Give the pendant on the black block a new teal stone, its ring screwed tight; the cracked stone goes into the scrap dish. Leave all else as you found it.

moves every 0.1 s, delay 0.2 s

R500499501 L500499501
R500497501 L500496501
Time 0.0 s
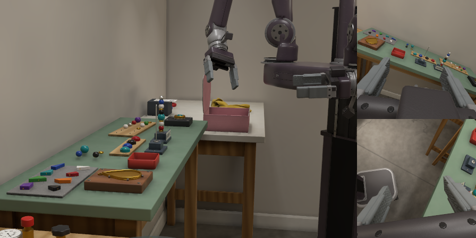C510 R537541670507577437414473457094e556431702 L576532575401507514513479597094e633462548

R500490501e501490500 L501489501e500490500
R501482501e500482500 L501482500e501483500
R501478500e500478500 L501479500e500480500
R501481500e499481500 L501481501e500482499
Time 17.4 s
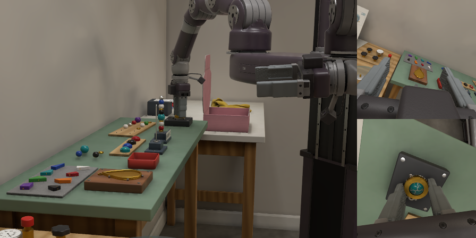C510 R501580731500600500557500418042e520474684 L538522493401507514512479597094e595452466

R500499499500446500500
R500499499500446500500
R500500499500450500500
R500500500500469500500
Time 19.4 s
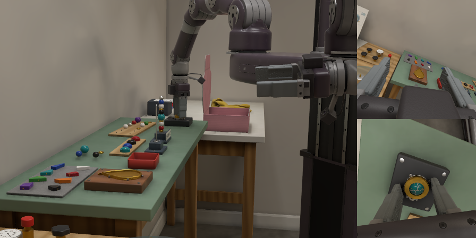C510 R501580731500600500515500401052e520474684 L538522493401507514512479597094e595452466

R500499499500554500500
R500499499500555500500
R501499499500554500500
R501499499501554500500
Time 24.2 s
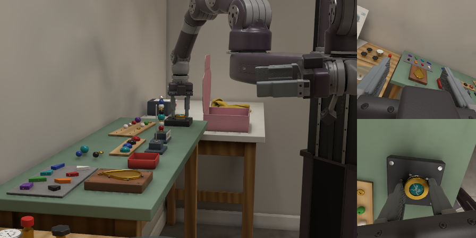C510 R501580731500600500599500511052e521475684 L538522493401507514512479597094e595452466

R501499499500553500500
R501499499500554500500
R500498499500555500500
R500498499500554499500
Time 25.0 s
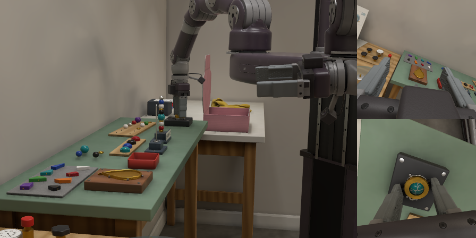C510 R501580731500600500515500401052e520475684 L538522493401507514512479597094e595452466

R500499499500554500500
R500499499500554500500
R500499499501554500500
R500499499501554500500
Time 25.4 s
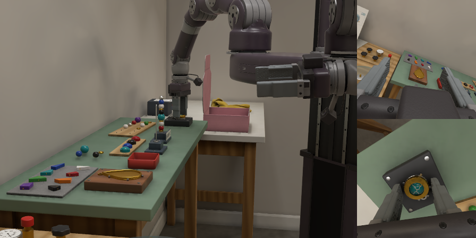C510 R501580731500600499438500422052e521475684 L538522493401507514512479597094e595452466

R500498499500554500500
R501499499500554500500
R501499499500553500500
R500499499501554500500
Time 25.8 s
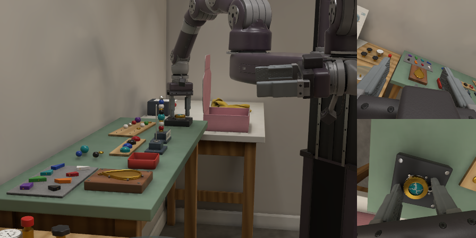C510 R501580731500600500400500492052e520475684 L538522493401507514512479597094e595452466

R500499500501554500500
R501499499500554501500
R501499499500554501500
R500499499501554500500
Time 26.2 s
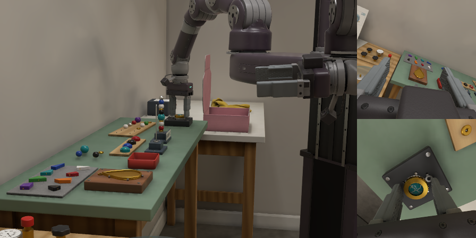C510 R501580731500600500426500567052e521475684 L538522493401507514512479597094e595452466

R500499499500554500500
R500499499500551500460
R501499499500533500460
R500499499500508500460
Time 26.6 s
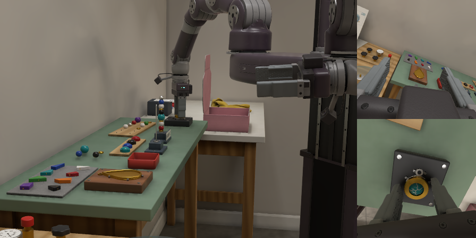C510 R501580731500600500496500600044e521475684 L538522493401507514512479597094e595452466

R500499500500479500490
R501499499500457500490
R501499499500447500490
R501499499500446500500
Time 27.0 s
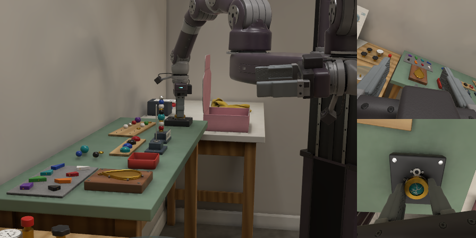C510 R501580731500600500474500596041e521475683 L538522493401507514512479597094e595452466

R501499499500446500500
R501499499500446500500
R501499499500446500500
R500499499500445500500
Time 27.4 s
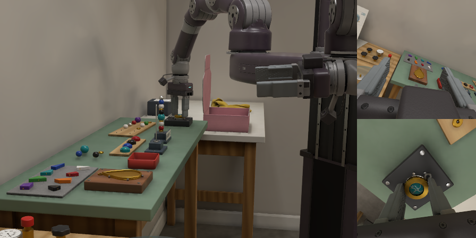C510 R501579731500600500412499547041e521474683 L538522493401507514512479597094e595452466

R500499499499445500500
R500499499499446499500
R500499499500446500500
R500499499500446500500
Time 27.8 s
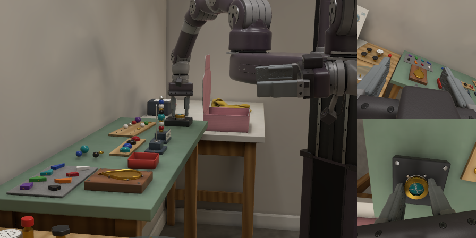C510 R501579731500600499405500468041e521475684 L538522493401507514512479597094e595452466

R501499499500447500500
R501499499500446500500
R500499499500445500500
R500499499500445500500
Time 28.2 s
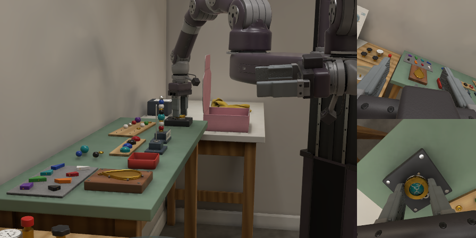C510 R501579732500600500458500409041e521475683 L538522493401507514512479597094e595452466

R500499498500446500500
R500499498500447500500
R500499499500446500500
R501499499499446500500
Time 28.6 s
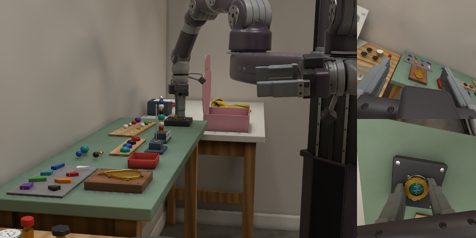C510 R501579731500600500538500407041e521474683 L538522493401507514512479597094e595452466

R501500499500446500500
R500500499500446500500
R500500499500446499500
R500499499500449500500
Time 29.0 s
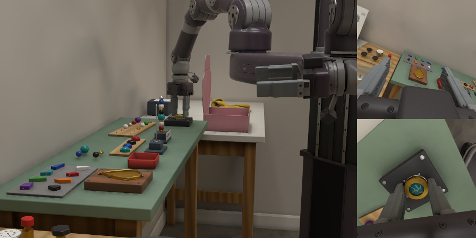C510 R501579731500600500593500464041e521475683 L538522493401507514512479597094e595452466

R500498499500468500500
R501495500
R501490500
R501487499
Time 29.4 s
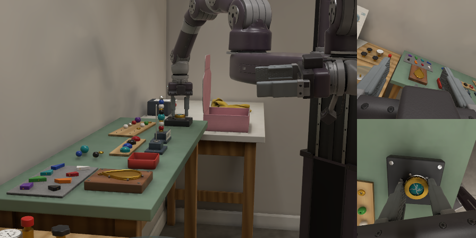C510 R501579731500600500599500512041e520474683 L538522493401507514512479597094e595452466

R500490499
R500496499
hold
hold
